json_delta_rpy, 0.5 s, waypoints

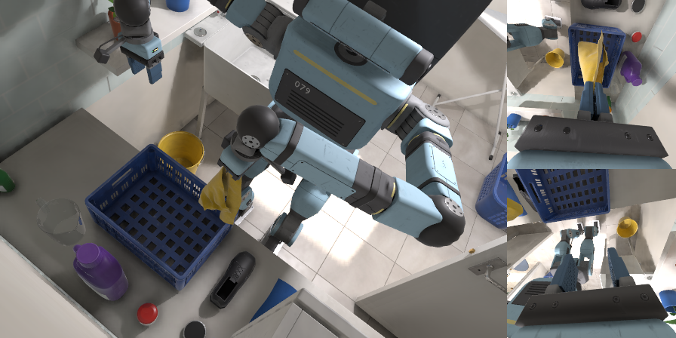R 459 -388 1409, 0 17 -99, 0 -99 -17, 50. L 560 -30 1447, -1 -9 -100, 100 -8 0, 2. Camera 935 116 2107, -52 -15 -84, -56 80 20

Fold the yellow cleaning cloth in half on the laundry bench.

{"left": {"position": {"x": -0.3, "y": 0.1, "z": -0.2}, "rotation": {"roll": 0.0, "pitch": 0.0, "yaw": 0.1}, "grip": 0.00}}
